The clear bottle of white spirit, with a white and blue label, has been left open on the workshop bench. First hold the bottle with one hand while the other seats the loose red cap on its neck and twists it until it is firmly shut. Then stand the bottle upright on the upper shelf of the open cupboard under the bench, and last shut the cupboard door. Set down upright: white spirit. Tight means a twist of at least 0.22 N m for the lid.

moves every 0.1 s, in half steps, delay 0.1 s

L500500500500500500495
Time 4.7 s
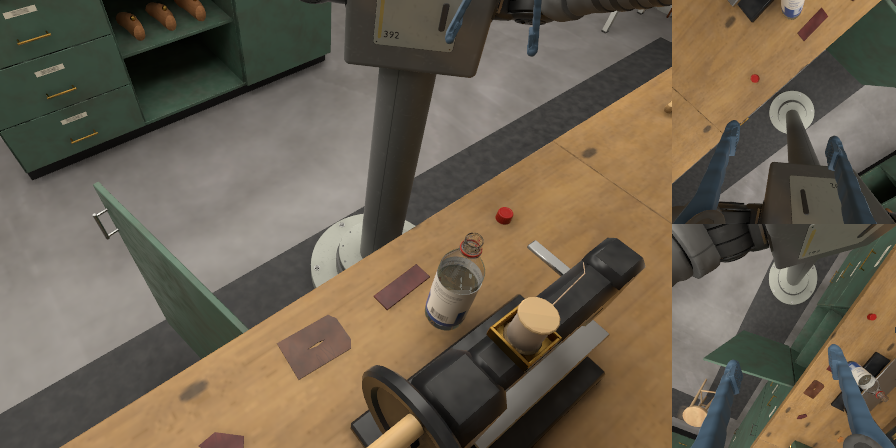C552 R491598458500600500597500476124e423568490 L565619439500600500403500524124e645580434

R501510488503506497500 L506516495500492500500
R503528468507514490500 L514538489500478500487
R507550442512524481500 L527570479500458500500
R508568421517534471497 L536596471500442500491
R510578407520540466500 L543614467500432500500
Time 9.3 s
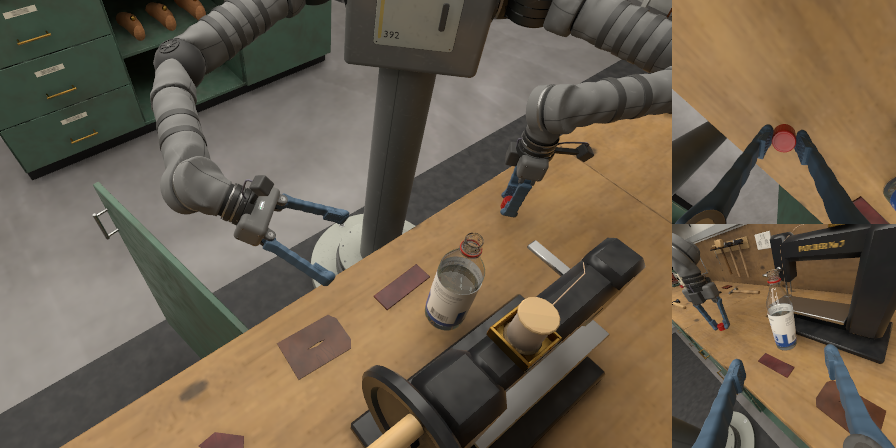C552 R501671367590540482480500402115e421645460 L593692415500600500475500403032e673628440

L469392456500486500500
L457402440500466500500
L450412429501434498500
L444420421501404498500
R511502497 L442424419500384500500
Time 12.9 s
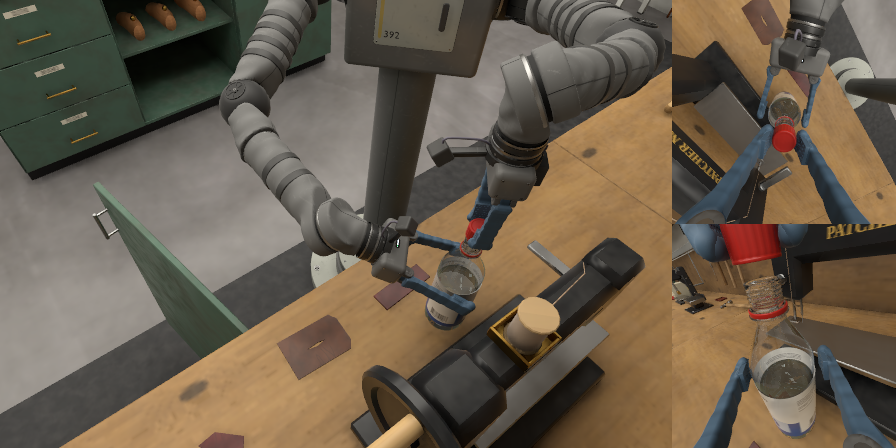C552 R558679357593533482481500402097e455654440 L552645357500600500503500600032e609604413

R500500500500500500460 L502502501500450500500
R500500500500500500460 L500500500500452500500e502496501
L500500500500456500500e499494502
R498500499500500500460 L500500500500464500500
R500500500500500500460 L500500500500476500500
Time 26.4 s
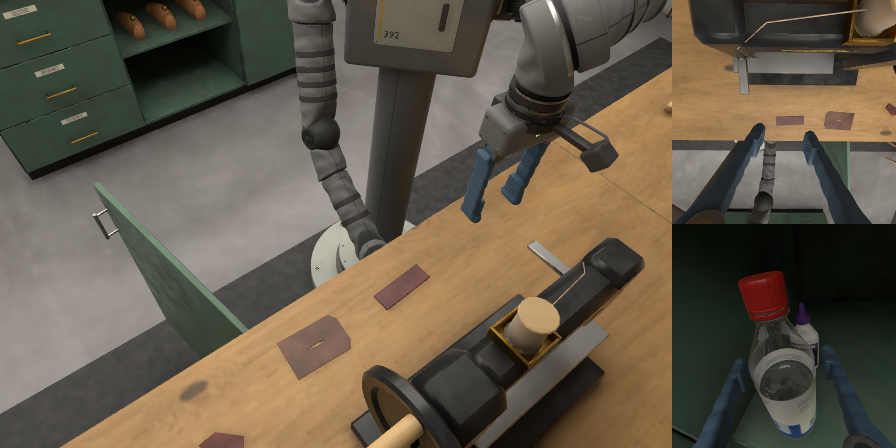C552 R577782394579533449445500416105e490711485 L553629358500600500411500454055e603583422

R426496547
R406492560500500500496
R390482562501496502500
R383470558502492507488
R383454543505488512500
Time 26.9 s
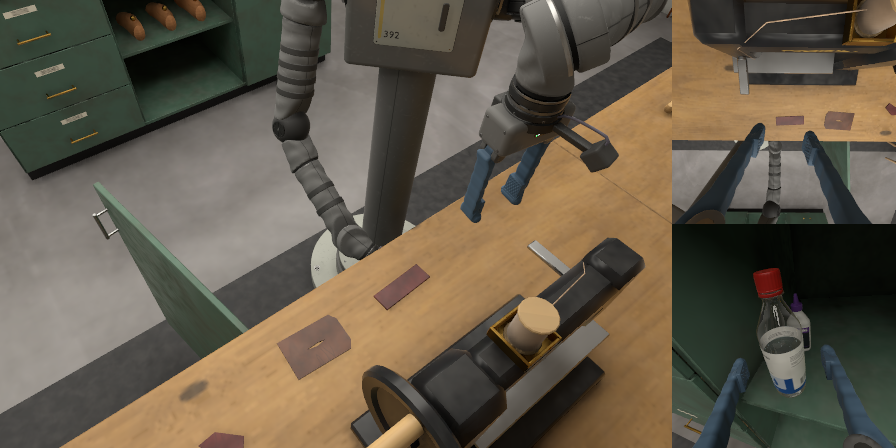C552 R557780405579536450446500416104e465712496 L553629358500600500411499454055e603583422

R385442531508484517481
R384432518510480522500
R383430514512478524492
R382430512512478524500
R382430512512478524492e392350433
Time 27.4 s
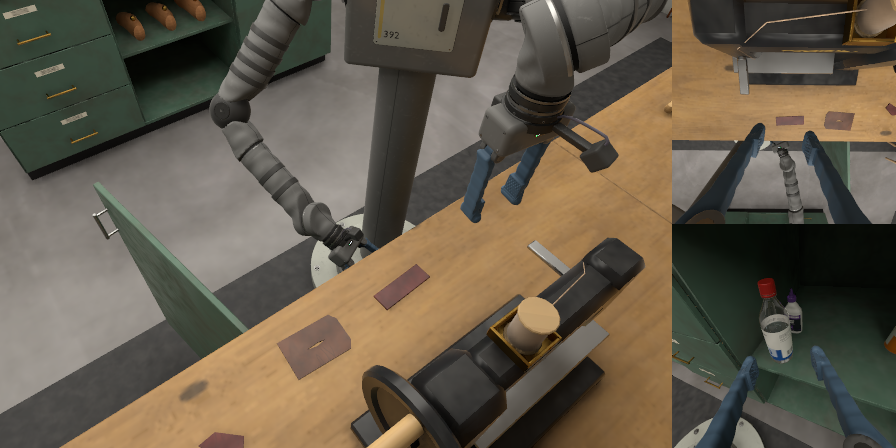C552 R530765411577553464459498409072e430689484 L553629358500600500411500454055e603583422

R380430511511478526500
R379430509511478528493
R379432507510478530500
R378434504510480530492
R379434502507480533500
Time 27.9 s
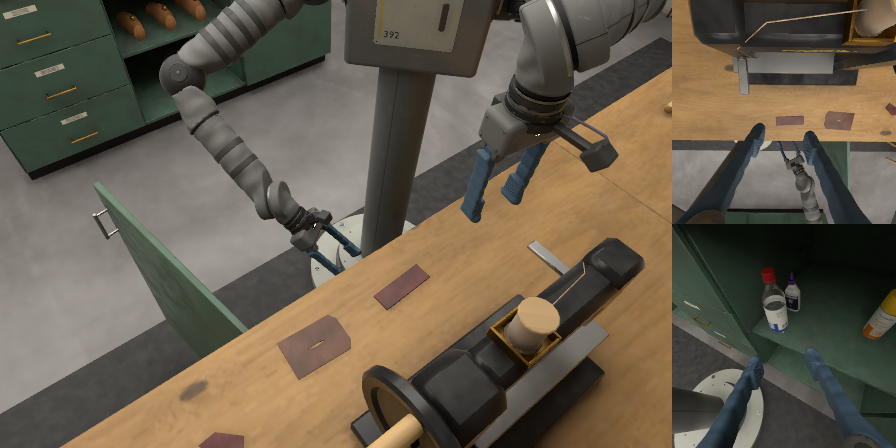C552 R504750413568570478473497404054e413659477 L553629358500600500411500454055e603583422

R377436502505480535493
R375438499504482537500
R372440496503482538494
R371442494501482540500
R369442491498482541494e482418513
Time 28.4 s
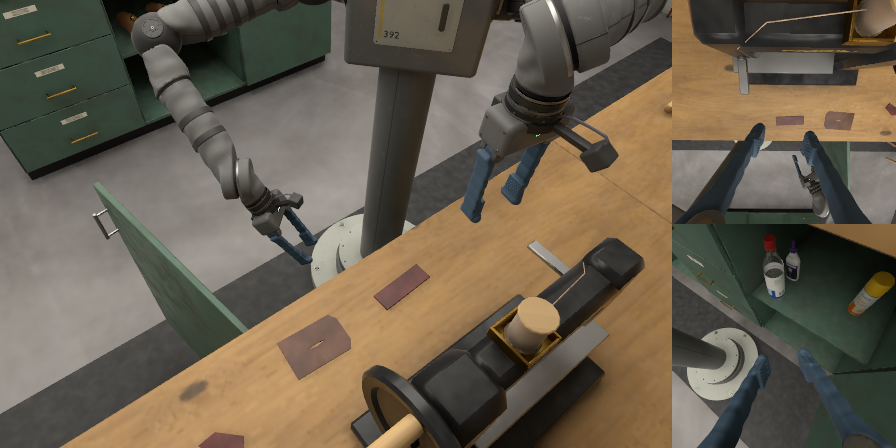C552 R477737413549586487487492401037e405639480 L553629358500600500411500454055e603583422

R370444489498484543500
R368444487497484545494
R368446487497484545500
R367446486495484546494
R367446484495484546500
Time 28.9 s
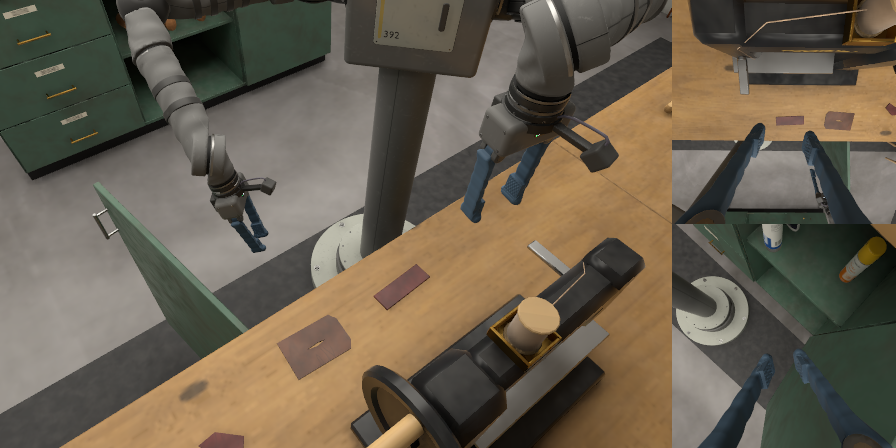C552 R452727411525596488500488401023e402625485 L553629358500600500411500454055e603583422

R366446482495486546495e491472522
R365448476496486543500e495480517
R366452467497488539497
R370458454499488531500
R376468441502490523500
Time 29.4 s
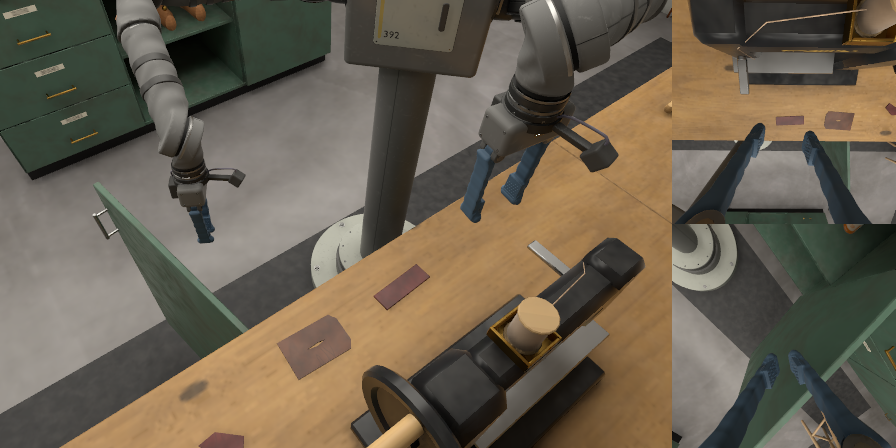C552 R421716405496599486515487402015e401620489 L553629358500600500411499454055e603583422

R384478425504494514500
R393490415507496504500
R407512411509498496500
R417534413510498493500
R443566438510500493500
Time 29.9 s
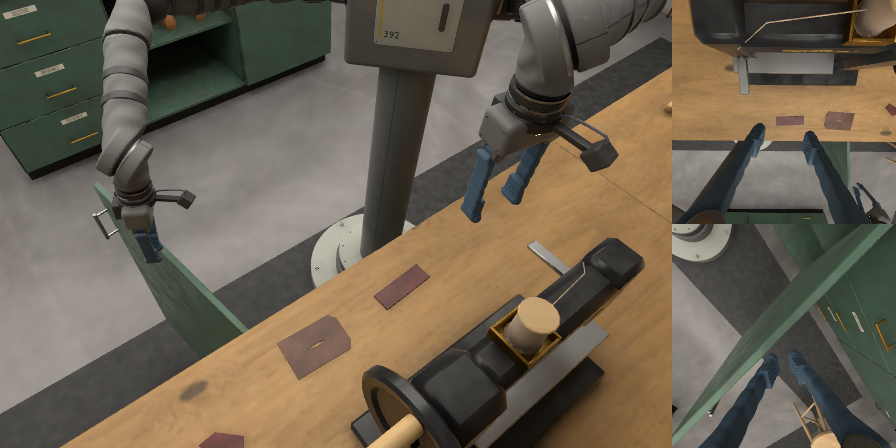C552 R399718387497600493518493402015e409623473 L553629358500600500411500454055e603583422

R473594465509500492500
R495600490506500493500
R502588501505500497500
R503556503502500499500
hold
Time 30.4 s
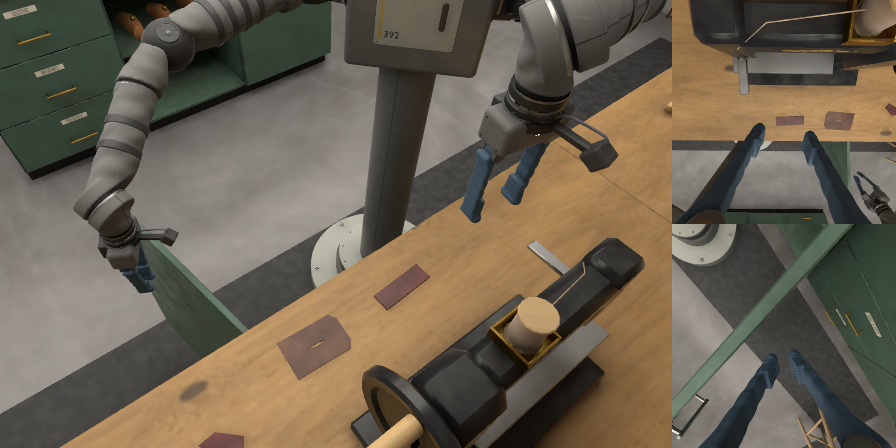C552 R398734385501600498518498402015e419637461 L553629358500600500411500454055e603583422

R500508500
hold
hold
R514500517
R528500533502502499500
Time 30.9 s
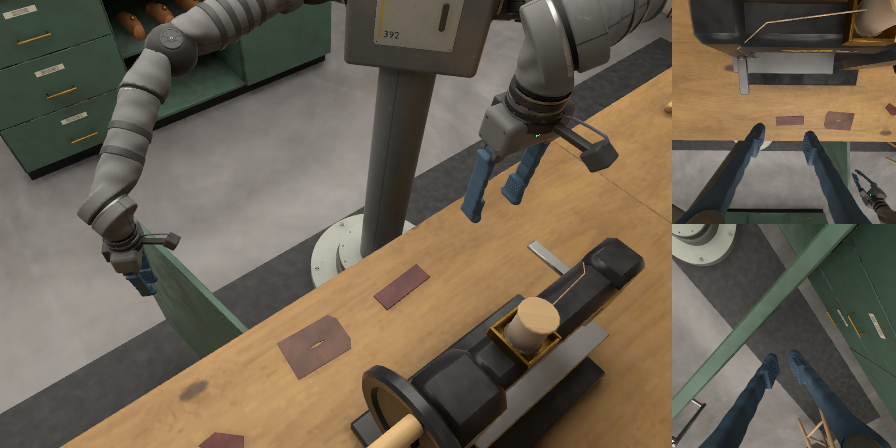C552 R399736387501600498517498402015e418637461 L553630357500600500411500454055e603583422

R542500548504504499500
R550502552507506496500
R565504565512508495500
R582504578515510490500
R596504584518512489500
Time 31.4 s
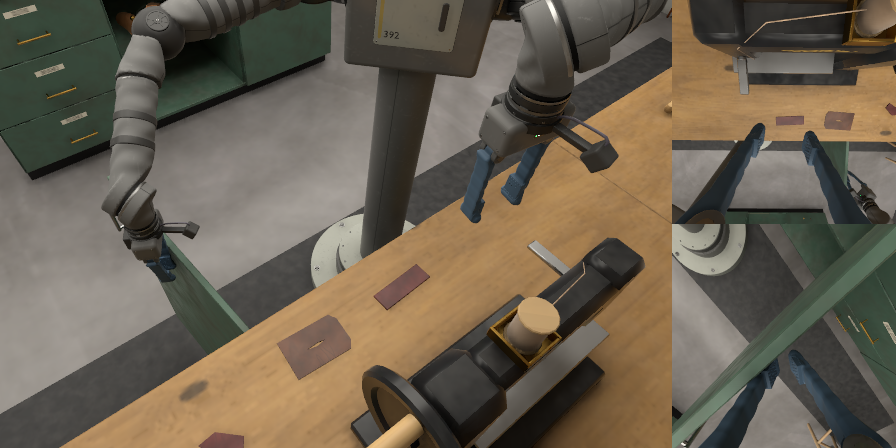C552 R412736400504600505512504401015e411632470 L553629358500600500411499454055e603583422

R607504583519514485500
R617506578518516482500e486490521
R623506571516516480500
R628506556512516479500
R633504545509516476500
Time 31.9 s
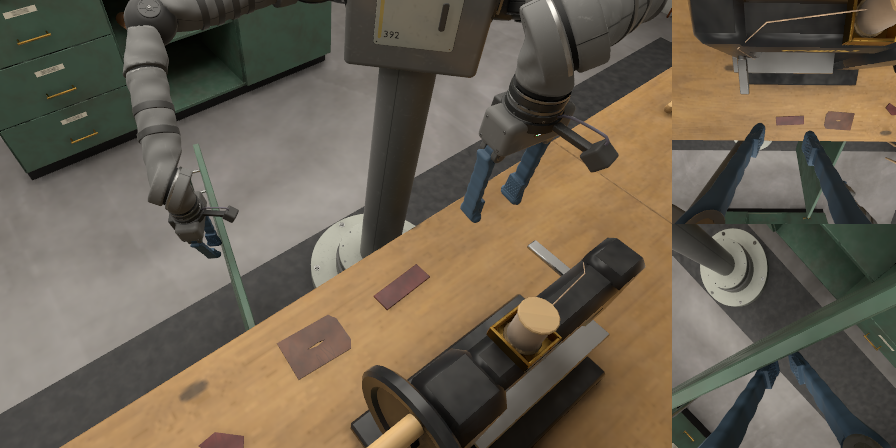C552 R435737414516598514503514401015e408630475 L553629358500600500411500454055e603583422

R636504533505516474500
R639506524504516472500
R640506512500518471500
R642506499498518470500
R641504487494520471500e512534487
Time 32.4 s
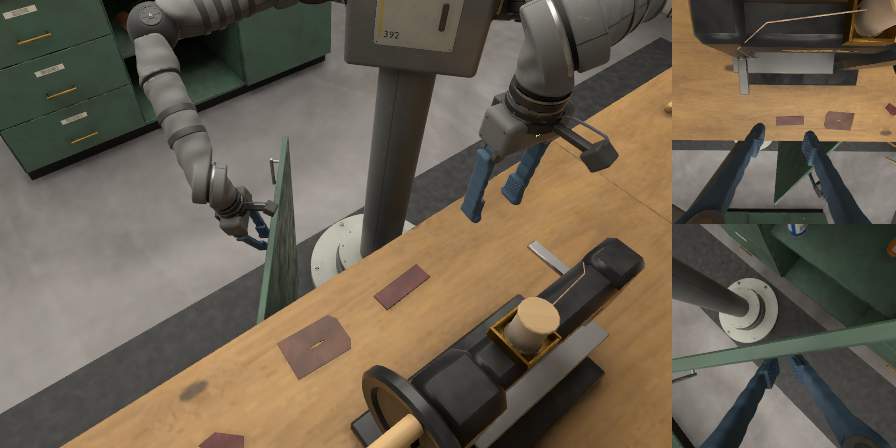C552 R468738419539592512492516402015e408636475 L552629358500600500411500454055e603583422

R640504476489520472500e515536484
R636504462485520473500e518538482
R632506453481520474500e522544481
R622506444478520475500e525544478
R613504441478520477500
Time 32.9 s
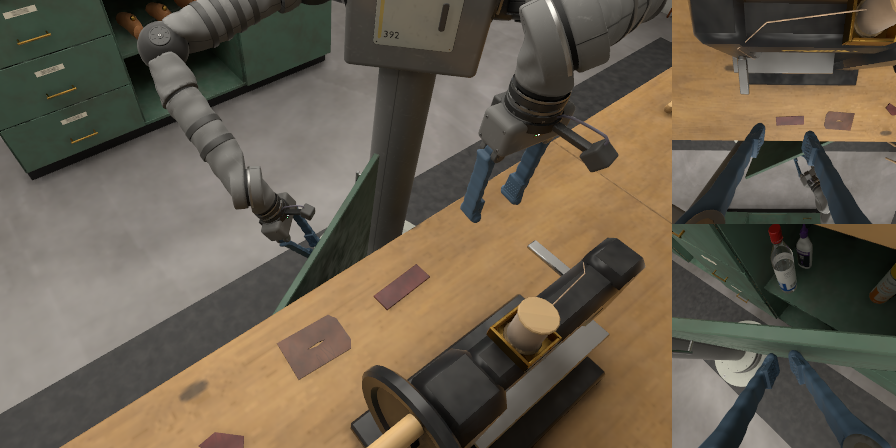C552 R497740410556583495480508402015e413644470 L553629358500600500411500454055e603583422

R596504441478520481500
R582502440479518486500
R566504444481516488500
R554502451482512491500
R542502456483512493500
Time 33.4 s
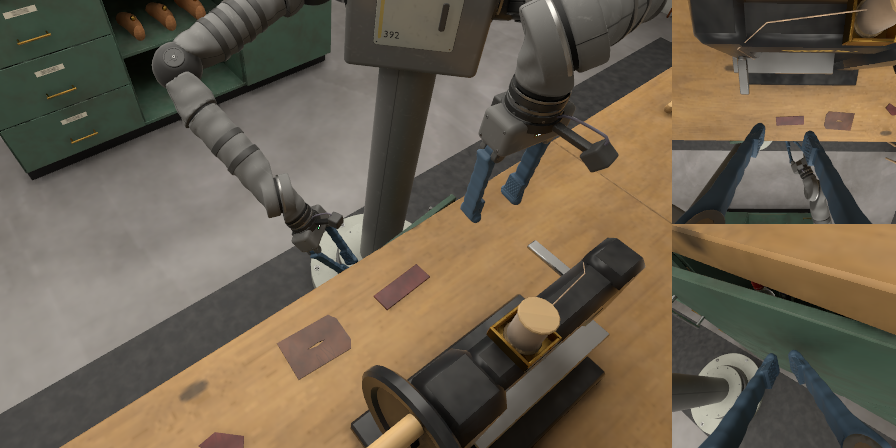C552 R512740400562576480470499405015e419651465 L553629358500600500411500454055e603583422

R533502464487510496517
R509502492496506501500
R485498523505502506540
R460496553514498510540
R449496568517496513540
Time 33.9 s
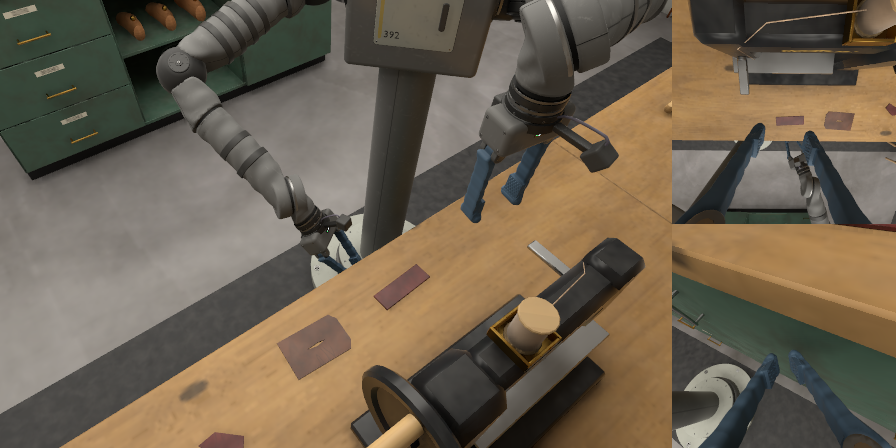C552 R513740400560576476467496406026e419650464 L553629358500600500411500454055e603583422

R449496567517496513540
R461498555516498511522
R476498533510498507500
R489500516
hold
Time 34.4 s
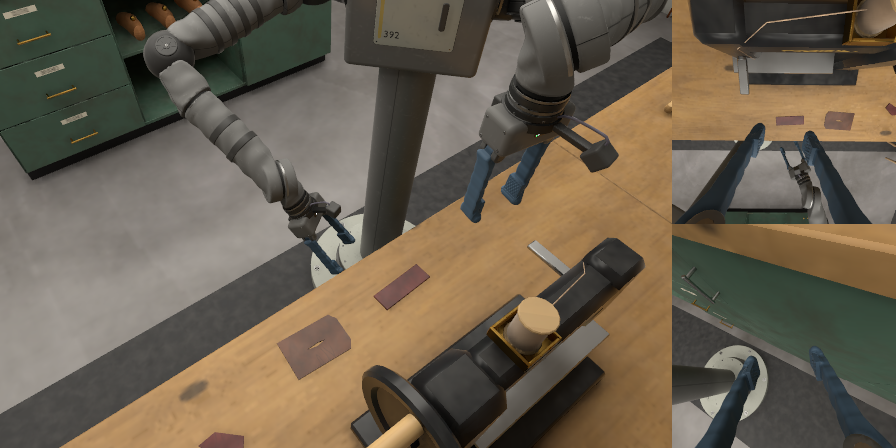C552 R505739410555582484468503405075e414645468 L553629358500600500411500454055e603583422

hold
R500500500
hold
hold
hold
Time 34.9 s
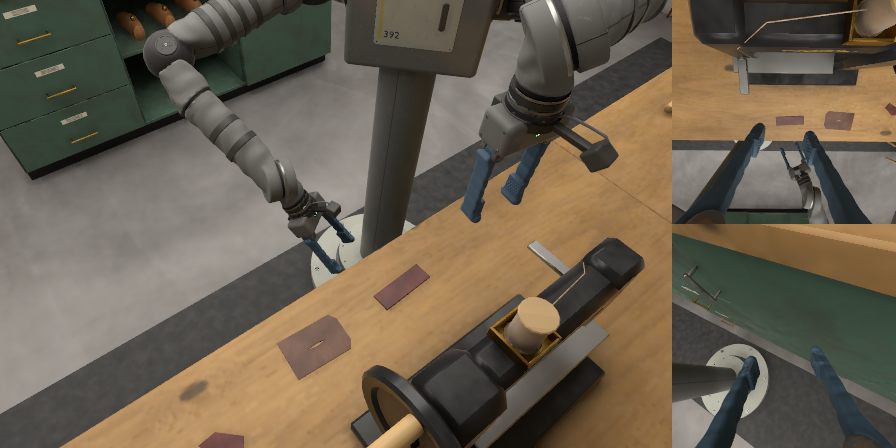C552 R505739410555582485468503405075e414645468 L553629358500600500411500454055e603583422

hold
hold
hold
hold
hold
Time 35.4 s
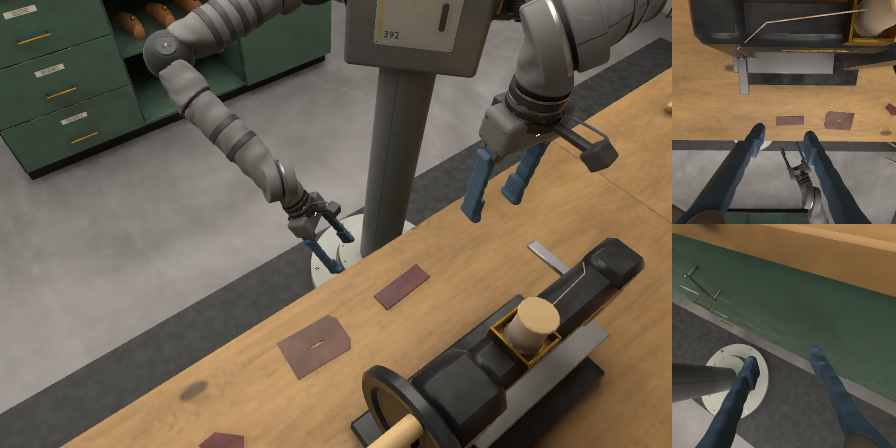C552 R505739410555582485468503405075e414645468 L553629358500600500411500454055e603583422

done
